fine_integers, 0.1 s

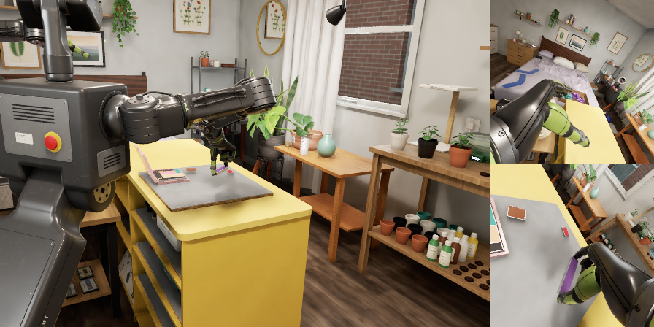R 546 -221 87, 0 -1 -100, 99 -15 0, 56, tips 15 -1 125, 15 95 125, 6 45 63, -10 41 57, -21 40 52. L 424 284 486, 84 -30 -45, -39 -91 -12, 96, tips 15 12 123, 21 -106 124, 4 -106 125, -13 -107 122, -28 -104 102. Base. Camera -744 -720 511, 92 28 -28, 31 -95 4
54599,-22125,8719,23792,20415,-134,5597,1522,-96,12466,1515,9532,12530,603,4471,6292,-952,4143,5673,-2107,4025,5204,42392,28406,48606,25120,-6211,15830,9600,1502,1195,12310,2111,-10564,12424,398,-10617,12530,-1256,-10691,12154,-2816,-10437,10222,0,0,0

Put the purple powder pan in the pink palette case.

54645,-17102,9051,22113,22215,-71,4059,1591,1885,12520,1598,7598,12620,602,4429,6340,-1053,4237,5586,-2106,4119,5125,42354,28444,48636,25109,-6219,15850,9600,1500,1195,12310,2112,-10562,12425,398,-10616,12531,-1257,-10692,12153,-2816,-10436,10223,5,-4,3
